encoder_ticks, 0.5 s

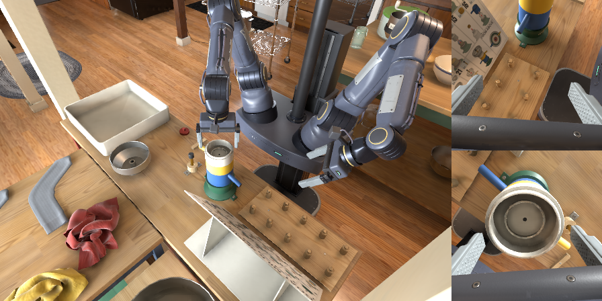R joints -30 31 2 92 -19 69 -5, 432 -29 1013, 0 0 -100, 71 -70 0, 110. L joints 26 -6 -3 116 26 68 -110, 342 261 1047, 25 -62 -74, -93 -38 0, 110. Torso joints 494. Base. Camera 883 454 1670, -49 -49 -72, -70 71 0
1708,2396,2071,3098,1829,2833,1996,110,2343,1982,2010,3373,2344,2819,801,110,494,0,0,2048

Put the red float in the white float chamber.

1795,2231,2045,3255,1821,2806,1890,52,2343,1983,2010,3372,2344,2819,801,110,494,0,0,2048
